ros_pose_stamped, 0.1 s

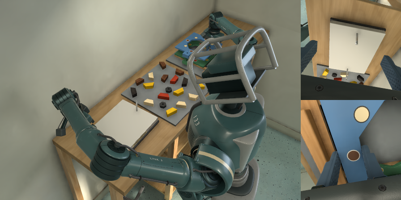R 240 -764 90, -1 1 -100, 96 -30 -1, 37. L 510 157 255, -7 -28 -96, 97 -26 0, 110. Base. Camera 6 758 1139, 27 -66 -70, -93 -38 0
right_pose: {position: {x: 0.2403, y: -0.7637, z: 0.0898}, orientation: {x: -0.805, y: -0.593, z: 0.001, w: 0.006}}
right_gripper: {position: 0.0369}
left_pose: {position: {x: 0.5102, y: 0.1570, z: 0.2554}, orientation: {x: 0.785, y: 0.603, z: -0.115, w: 0.088}}
left_gripper: {position: 0.1100}
base: {forward: 0.0000, left: 0.0000, turn_left: 0.000}

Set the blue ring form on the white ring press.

right_pose: {position: {x: 0.2462, y: -0.7366, z: 0.1203}, orientation: {x: -0.805, y: -0.593, z: 0.000, w: 0.004}}
right_gripper: {position: 0.0269}
left_pose: {position: {x: 0.5101, y: 0.1574, z: 0.2554}, orientation: {x: 0.785, y: 0.603, z: -0.115, w: 0.088}}
